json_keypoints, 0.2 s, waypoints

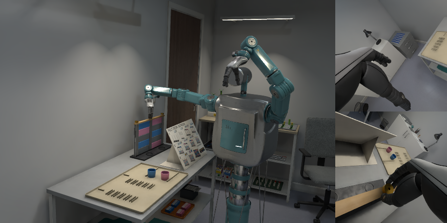R 249 -676 282, 0 0 -100, 61 80 0, 24, tips 15 26 124, 21 66 126, 4 65 126. L 478 184 624, 0 0 -100, -100 0 0, 96, tips 15 12 123, 21 -106 124, 4 -106 125. Base. Camera 1749 1011 750, -69 -70 -18, -71 70 4
{"right": {"points": [248.9, -676.1, 401.9, 235.9, -693.6, 281.9, 262.4, -658.7, 282.0], "thumb": [15.5, 26.4, 124.1], "index": [21.0, 65.5, 125.6], "middle": [4.1, 64.9, 125.5]}, "left": {"points": [478.9, 183.7, 744.1, 420.5, 183.7, 624.3, 536.5, 183.8, 623.9], "thumb": [15.2, 12.0, 123.1], "index": [21.2, -105.7, 124.2], "middle": [4.1, -106.2, 125.3]}, "base": [0.0, 0.0, 0.000]}

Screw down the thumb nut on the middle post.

{"right": {"points": [248.8, -677.0, 401.9, 235.8, -690.7, 281.8, 261.8, -661.4, 282.0], "thumb": [15.5, 27.4, 124.1], "index": [21.5, 65.0, 125.6], "middle": [4.1, 61.4, 125.4]}, "left": {"points": [478.7, 183.6, 744.2, 420.3, 183.7, 624.3, 536.3, 183.7, 624.0]}}
